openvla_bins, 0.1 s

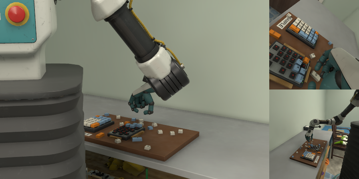R 27 97 1360, 0 97 22, -79 -13 60, 14, tips 17 26 107, 18 68 107, 6 43 74, -10 41 66, -21 39 59. Base. Camera 485, -1 -97 -22

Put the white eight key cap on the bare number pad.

129 128 127 128 128 128 39 128 128 128 128 128 128 128 128 128 128 128 128 128 128 128 132 132 127
